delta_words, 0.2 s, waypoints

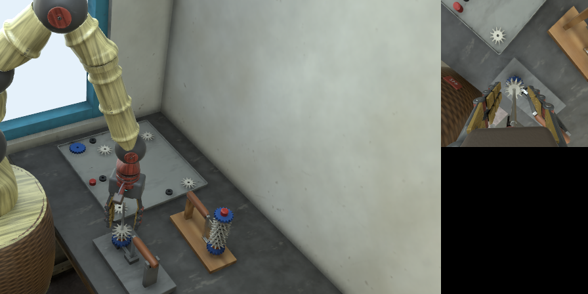R -88 1170 1075, -1 100 0, 99 1 -13, 65. Base. Camera 1295, 11 62 78, 99 -17 0

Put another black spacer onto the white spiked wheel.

R right 2 up 15 away 36 close 31 B500500500
